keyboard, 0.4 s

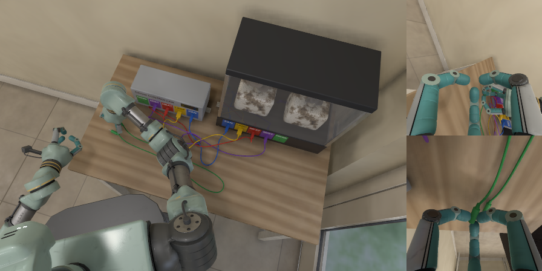R -313 1058 471, -20 98 3, -63 -11 -76, 10, tips 0 -15 132, 10 7 131, -10 6 131. L -462 971 380, -5 47 88, -7 -88 46, 19, tips 0 18 133, 15 -9 133, -15 -9 133. Base. Camera 1101, 3 93 37, 100 -4 0

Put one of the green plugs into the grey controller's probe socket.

R> d13 r21 s11 k4 e24 j27 x10 thumb 0 1 -1 index -1 -2 -1 middle 1 -1 0 L> d52 f3 s10 i3 e6 l16
